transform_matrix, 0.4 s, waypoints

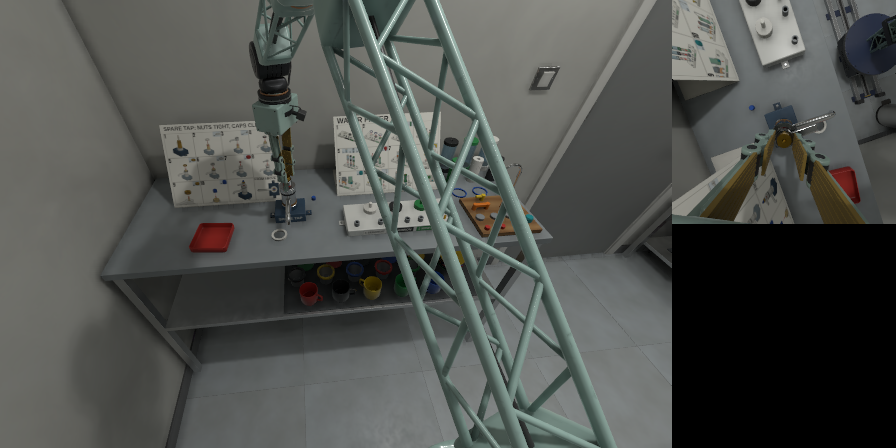R 897 282 188, 0 0 -100, -89 46 0, 35. Camera 62 201 737, 72 -8 -69, -10 -99 0
matrix: -0.458 -0.889 -0.004 0.897 -0.889 0.458 0.001 0.282 0.001 0.004 -1.000 0.188; gripper: 0.035

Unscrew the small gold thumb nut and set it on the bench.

matrix: -0.868 -0.497 -0.004 0.898 -0.497 0.868 0.003 0.282 0.001 0.005 -1.000 0.187
